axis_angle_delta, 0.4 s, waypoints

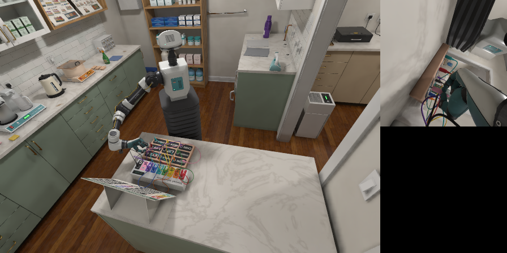R 424 -323 949, 67 67 -32, -71 71 0, 0, tips 16 39 107, 19 53 110, 7 45 63, -11 43 56, -22 42 51. Base. Camera 1305 -137 1898, -73 11 -68, 24 97 -9

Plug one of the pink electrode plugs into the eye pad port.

position: -0.2 -0.2 -0.1; rotation: -0.88 0.47 0.07 0.2; thumb: 0.3 1.4 -0.9; index: 0.3 -1.4 -1.0; middle: 0.0 0.0 0.1; ring: 0.0 0.0 0.0; little: 0.0 0.0 0.0
base: 0.0 0.0 0.0
